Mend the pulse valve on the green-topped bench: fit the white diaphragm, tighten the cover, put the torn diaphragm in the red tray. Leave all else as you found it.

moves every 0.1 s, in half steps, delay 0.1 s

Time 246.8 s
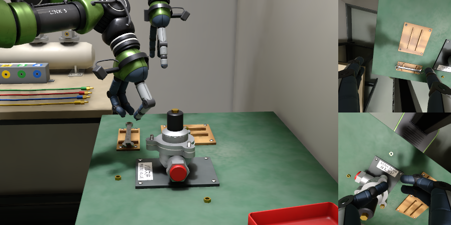C519 R472588481501600501434500575022t500480630i512519631m488519631e400520433 L488566561500600499518499402126t500575645i512426647m488426647e403521554

R464614449
R479608473
R490590488
R497556497
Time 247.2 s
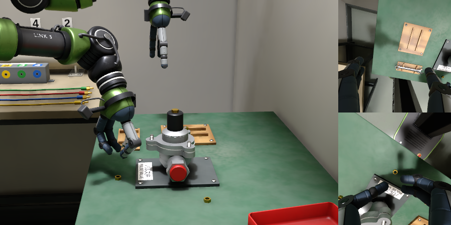C519 R467606474500600500434500575022t500480630i512519631m488519631e398519431 L488566561500600499518499402126t500575645i512426647m488426647e403521554

hold
hold
R497500500
hold
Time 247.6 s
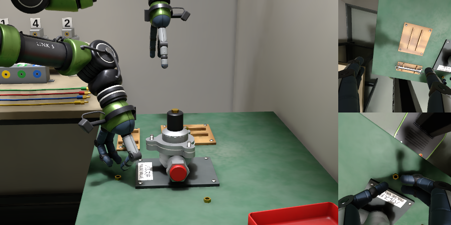C519 R468609474500600500434500575022t500480630i512519631m488519631e399520432 L489566561500600499518499402126t500575645i512426647m488426647e403521554

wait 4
R498498501
hold
hold
R497512500
R496522498
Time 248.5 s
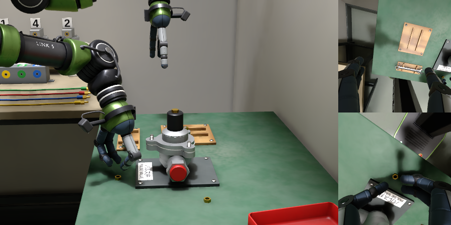C519 R468609475500600500434500575022t500480630i512519631m488519631e399520432 L488566561500600499518499402126t500575645i512426647m488426647e403521554

R497528497
R499526498502498499500
R499522498
R497516500
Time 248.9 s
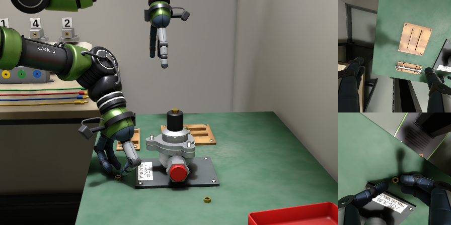C519 R467614474500600500433500575022t500480630i512519631m488519631e400520433 L489566561500600499518499402126t500575645i512426647m488426647e403521554

R497512500500500500500
R498508501
R500506500
hold
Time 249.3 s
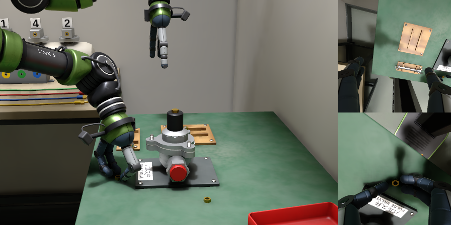C519 R467616474500600500433500574022t500480630i512519631m488519631e401520434 L488566561500600499518499402126t500575645i512426647m488426647e403521554

hold
Rt500504500i500496500m500495499
Rt500505500i500495500m500494499
Rt500505500i500495500
Rt500505500i500495500m500495500
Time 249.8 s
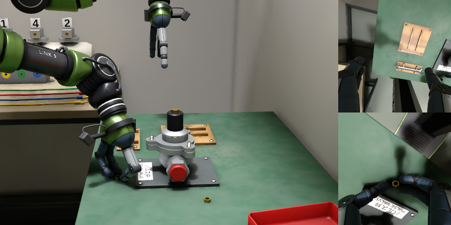C519 R468616474500600500433500574015t500483629i512516631m488515631e401520434 L488566561500600499518499402126t500575645i512426647m488426647e403521554

Rt500505500i500495500m500495500
Rt500505500i500495500m500495500
Rt500505500i500495500m500495500
Rt500505500i500495500m500495500
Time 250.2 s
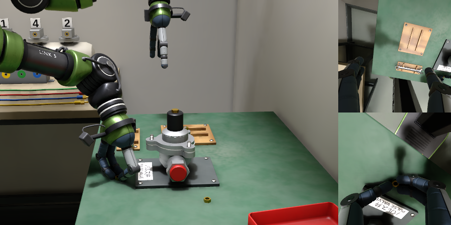C519 R468616474500600500433500574004t500489629i512510631m488510630e401520434 L489566561500600499518499402126t500575645i512426647m488426647e403521554

Rt500499500i500494500m500495500
Rt500502498i500498498m500499499
Rt500504497i500497497m500498498
R497500500t500507496i500497497m500497497
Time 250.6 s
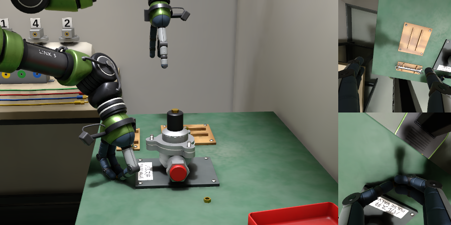C519 R468616474500600500433500574002t500489630i512508632m488507631e401520434 L488566561500600499518499402126t500575645i512426647m488426647e403521554

R497496500t500507497i500496497
R497494500i500495498m500495498
R499492498m500496498
R499484498
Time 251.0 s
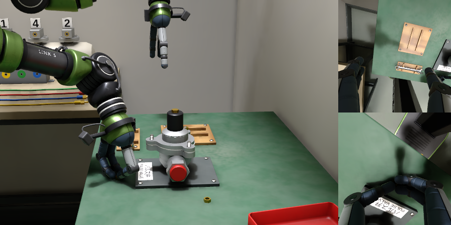C519 R467616474500600500433500574000t500492628i512508631m488508631e401520434 L488566561500600499518499402126t500575645i512426647m488426647e403521554

R499476498
R497470500t500506496i500494496m500495497
R497468500
R497476500
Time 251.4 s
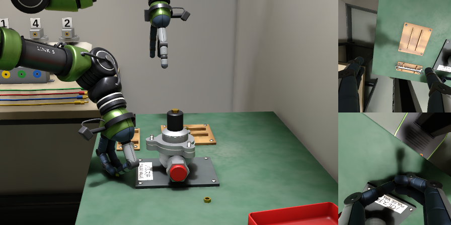C519 R467612474500600500433500574000t500492628i512508631m488508631e399520432 L489566561500600499518499402126t500575645i512426647m488426647e403521554

Rt500507496i500493496m500494497
Rt500508495m500493496
hold
hold
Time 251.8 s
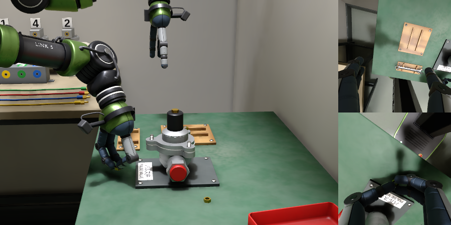C519 R467610474500600500433500574000t500492628i512508631m488507631e399520432 L489566561500600499518499402126t500575645i512426647m488426647e403521554

R499480498
R499458498
R497430500
R500412500500502500500
R507410502500506500500
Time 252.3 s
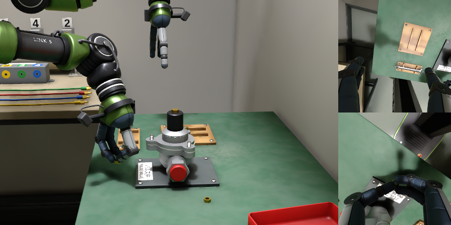C519 R467602474500600500433500574000t500492628i512508631m488507631e396519430 L489566561500600499518499402126t500575645i512426647m488426647e403521554

R519418507500516500500
R532442512500532500500
R543464516500548500500
R553484518500558500500
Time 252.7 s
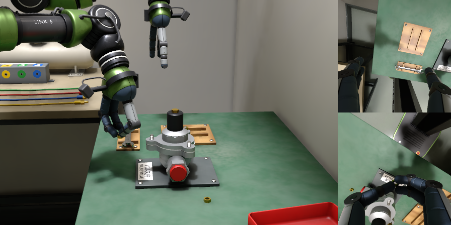C519 R471589476501600501443500582000t500492628i512508631m488507631e399520433 L488566561500600499518499402126t500575645i512426647m488426647e403521554

R557492520500562500500
R560496520500564500500
R558498518498562501500
R544504514498548501500
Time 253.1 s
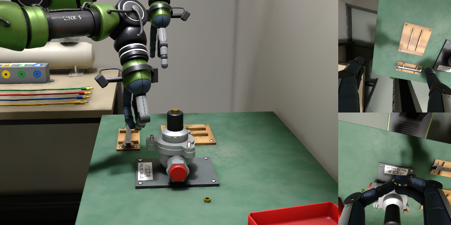C519 R481588479501600501476499597000t500492628i512508631m488507631e411521444 L489566561500600499518499402126t500575645i512426647m488426647e403521554

R526512509500530500500
R511516504
R503514500
R500508500
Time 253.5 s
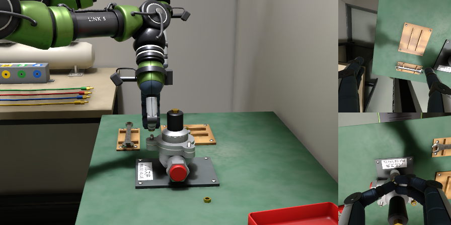C519 R486590481500600500493500600000t500492628i512508631m488507631e416521448 L489566561500600499518499402126t500575645i512426647m488426647e403521554

R497504500500500500500
hold
Rt500509494i500492495
hold
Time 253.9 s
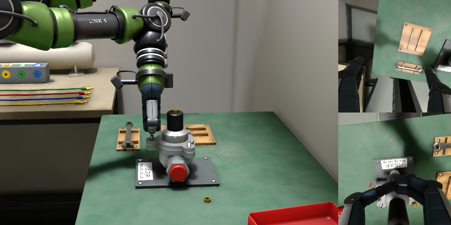C519 R486591481500600500493500600000t500492628i512508631m488507631e416521448 L488566561500600499518499402126t500575645i512426647m488426647e403521554

R499498498
R499500498
R497502497
R497504497
R497504500
R496502501
